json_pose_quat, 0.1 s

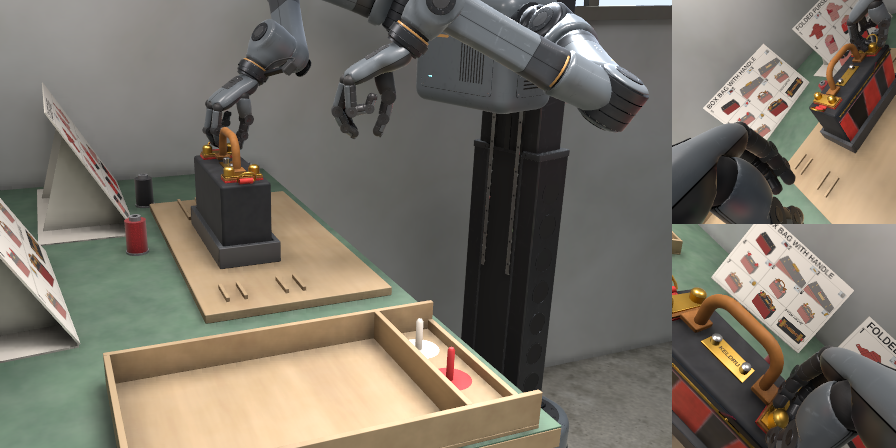R 621 -138 193, -1 0 -100, 99 -11 -1, 16, tips 17 31 123, 25 65 124, 6 62 124, -13 40 65. L 599 265 289, -1 1 -100, -82 57 1, 22, tips 17 -27 124, 25 -66 125, 6 -66 125, -13 -41 66. Base. Camera 1333 1164 519, -57 -76 -32, -80 60 1
{"right": {"position": [0.621, -0.138, 0.193], "rotation": [0.002, -0.746, -0.666, 0.005], "gripper": 0.016, "thumb": [0.017, 0.031, 0.123], "index": [0.025, 0.065, 0.124], "middle": [0.006, 0.062, 0.124], "ring": [-0.013, 0.040, 0.065]}, "left": {"position": [0.599, 0.265, 0.289], "rotation": [0.002, 0.463, -0.886, -0.005], "gripper": 0.022, "thumb": [0.017, -0.027, 0.124], "index": [0.025, -0.066, 0.125], "middle": [0.006, -0.066, 0.125], "ring": [-0.013, -0.041, 0.066]}, "base": [0.000, 0.000, 0.000]}

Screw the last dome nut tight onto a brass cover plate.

{"right": {"position": [0.621, -0.138, 0.192], "rotation": [0.004, -0.738, -0.674, 0.006], "gripper": 0.015, "thumb": [0.017, 0.032, 0.123], "index": [0.025, 0.065, 0.125], "middle": [0.006, 0.063, 0.124], "ring": [-0.013, 0.040, 0.067]}, "left": {"position": [0.599, 0.266, 0.288], "gripper": 0.023, "thumb": [0.016, -0.028, 0.124], "index": [0.025, -0.066, 0.124], "middle": [0.006, -0.067, 0.125], "ring": [-0.013, -0.040, 0.066]}}
